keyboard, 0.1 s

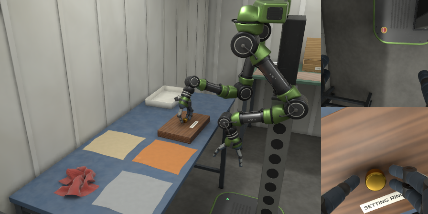R 143 764 1677, 4 100 6, 69 -7 72, 43, tips 0 -30 145, 12 29 146, -12 29 146. L 361 886 1410, -15 98 14, 86 20 -46, 126, tips 0 75 145, 12 -74 147, -12 -74 147. Base. Camera 1690, 0 38 93, 100 1 0

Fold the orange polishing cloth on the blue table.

R> r2 z2 middle 0 1 0
